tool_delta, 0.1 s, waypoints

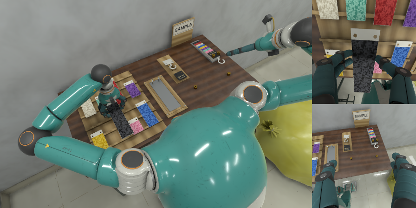R 340 480 583, -23 73 64, 93 -4 37, 126, tips 0 -75 146, 12 74 147, -12 74 147. L -210 715 453, -1 100 -2, 87 2 50, 52, tips 0 35 145, 12 -34 146, -12 -34 146. Base. Camera 811, -2 83 56, 100 3 0

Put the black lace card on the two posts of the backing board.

R501500501500500500500 L526596498500500500485t500492499i500507499m500507499 B500500500
